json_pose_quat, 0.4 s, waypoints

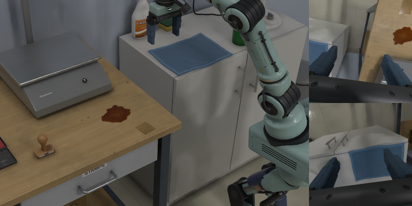R 353 -38 1048, 0 0 -100, 0 100 0, 94. L 319 352 1093, 0 0 -100, 0 100 0, 94. Camera -879 1295 1941, 64 -49 -60, -59 -81 3
{"right": {"position": [0.353, -0.038, 1.048], "rotation": [0.001, 0.000, 1.000, 0.001], "gripper": 0.094}, "left": {"position": [0.319, 0.352, 1.093], "rotation": [0.001, 0.001, -1.000, -0.001], "gripper": 0.094}}

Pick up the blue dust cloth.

{"right": {"position": [0.344, -0.147, 1.048], "rotation": [0.000, 0.000, 1.000, 0.000]}, "left": {"position": [0.374, 0.265, 1.061], "rotation": [0.000, 0.000, -1.000, 0.000]}}
